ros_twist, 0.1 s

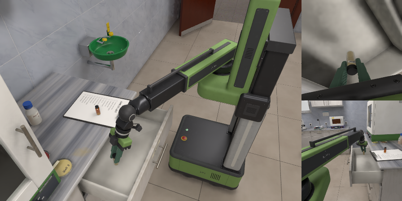R 411 726 123, 19 32 -93, -87 50 0, 24. Camera 25 1224 1032, 27 -69 -67, -93 -36 -2

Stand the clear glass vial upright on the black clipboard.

twist: {linear: {x: 0.000, y: -0.001, z: 0.101}, angular: {x: 0.00, y: 0.00, z: 0.00}}
gripper: {position: 0.018}
